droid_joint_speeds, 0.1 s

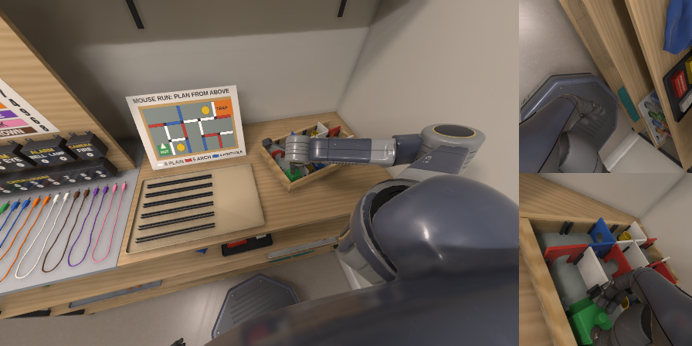R joints 68 84 -107 116 41 -87 106, 429 -339 939, -1 0 -100, 62 -79 0, 24, tips 15 27 125, 24 66 125, 6 66 125, -10 40 65, -21 39 59. L joints 2 -24 61 66 53 -98 -2, 98 251 686, 6 -99 -14, -40 -15 90, 96, tips 15 12 123, 21 -106 124, 4 -106 125, -13 -107 122, -28 -104 102. Torso joints 613. Base. Head -25 52. Camera 99 -32 1467, 55 -26 -79, -42 -91 0

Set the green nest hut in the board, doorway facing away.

[0.09, 0.41, 0.39, 0.34, 0.51, -0.23, -0.02, 0.75, 0.000, 0.000, 0.000, 0.000, 0.000, 0.000, 0.000, 0.000, 0.000, 0.000, 0.000, 0.000, 0.000, 0.000, 0.000, 0.04, -0.02, -0.03, 0.08, 0.01, -0.04, 0.03, 0.00, 0.000, 0.000, 0.000, 0.000, 0.000, 0.000, 0.000, 0.000, 0.000, 0.000, 0.000, 0.000, 0.000, 0.000, 0.000, -0.016, 0.000, 0.000, 0.00, 0.00, 0.00]
